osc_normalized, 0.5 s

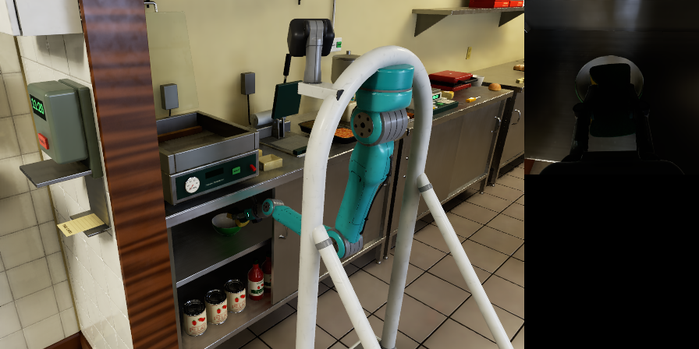R 986 -30 665, 88 10 -47, 11 -99 0, 38. Camera -333 1002 1590, 69 -61 -40, -66 -75 0

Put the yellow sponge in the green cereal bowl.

[0.375, 0.085, -0.201, -0.022, 0.220, 0.020, 0.24]
